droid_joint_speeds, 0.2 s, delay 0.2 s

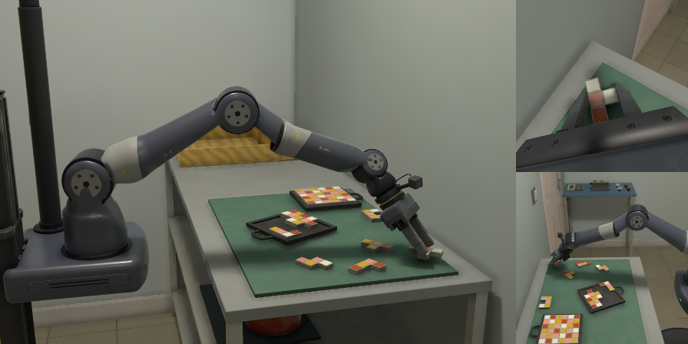R joints 8 71 38 -32 41 -129, 805 -179 51, 48 -42 -77, -64 -76 1, 48. Torso joints 508. Base. Camera 170 -1378 588, 19 94 -27, 98 -20 -1

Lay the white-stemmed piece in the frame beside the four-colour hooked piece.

[-0.09, -0.39, 0.78, -0.63, -0.51, 0.09, 0.65, 0.000, 0.000, 0.000, 0.00]
